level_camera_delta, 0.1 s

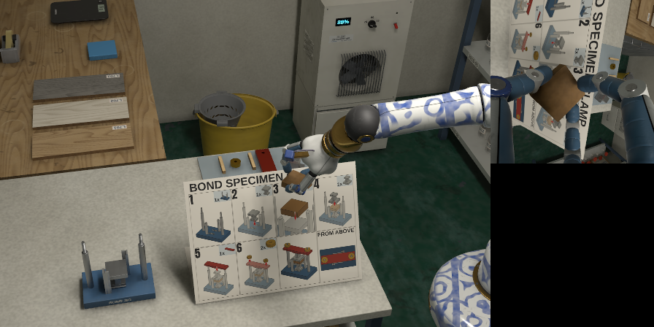R 126 1028 1194, -48 81 33, 15 -29 95, 40, tips 0 -34 147, 13 8 141, -30 18 147. Base. Camera 1362, 1 64 77, 100 -2 0

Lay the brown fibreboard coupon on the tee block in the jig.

R500500500500500500485t500514496i499499500m513482493 B502544461
